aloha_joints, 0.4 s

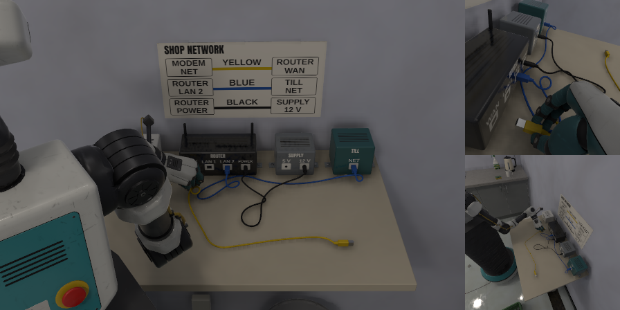R joints 16 17 75 -30 -99 131, 416 -507 41, 27 -33 -91, -67 -74 7, 7, tips 14 36 124, 24 59 126, 5 57 125, -10 43 56, -22 42 51. Torso joints 444. Base. Camera -651 55 994, 68 -45 -59, -56 -83 -2
[0.280, 0.302, 1.308, -0.527, -1.726, 2.285, 0.07, 0.014, 0.036, 0.124, 0.024, 0.059, 0.126, 0.005, 0.057, 0.125, -0.010, 0.043, 0.056, -0.022, 0.042, 0.051, 0.444, 0.000, 0.000, 0.000]

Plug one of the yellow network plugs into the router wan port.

[0.450, 0.320, 1.103, -0.448, -1.788, 2.166, 0.00, 0.017, 0.055, 0.117, 0.022, 0.049, 0.122, 0.005, 0.049, 0.121, -0.010, 0.043, 0.056, -0.022, 0.042, 0.051, 0.444, 0.000, 0.000, 0.001]
